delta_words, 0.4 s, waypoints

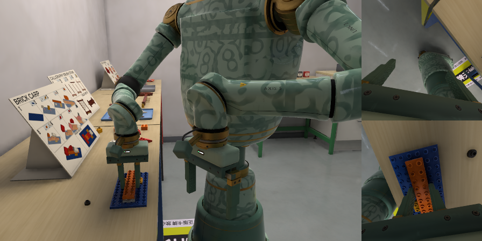R -151 379 714, 0 100 1, -100 0 -9, 31. L 55 303 502, 0 100 0, -59 0 80, 110. Base. Camera 410, 0 26 96, 100 2 0

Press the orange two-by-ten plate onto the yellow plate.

R down 12 tipaway 0 close 31 L right 0 B500500500
